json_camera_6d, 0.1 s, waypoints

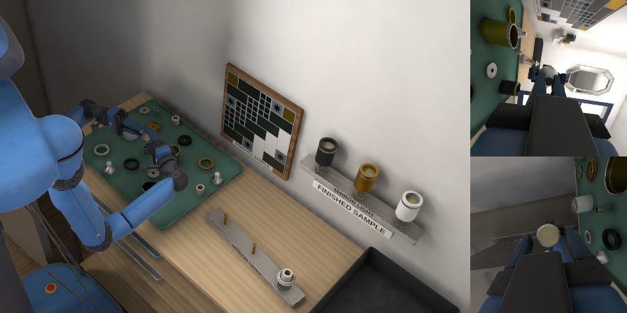R -304 -66 1961, -51 -66 56, -8 68 73, 70. L -344 -96 1984, 90 36 -24, 8 -68 -73, 17. Base. Camera 1573, 8 -68 -73
{"right": {"position": [-0.304, -0.066, 1.961], "rotation": [0.857, -0.331, 0.395, -0.075, 0.678, 0.732], "gripper": 0.070}, "left": {"position": [-0.344, -0.096, 1.984], "rotation": [0.429, -0.638, 0.640, 0.079, -0.679, -0.730], "gripper": 0.017}, "base": [0.000, 0.000, 0.000]}

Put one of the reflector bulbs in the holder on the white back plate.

{"right": {"position": [-0.307, -0.067, 1.963], "rotation": [0.862, -0.317, 0.395, -0.083, 0.680, 0.728], "gripper": 0.070}, "left": {"position": [-0.343, -0.095, 1.984], "rotation": [0.429, -0.638, 0.640, 0.078, -0.679, -0.730], "gripper": 0.012}, "base": [0.000, 0.000, 0.000]}
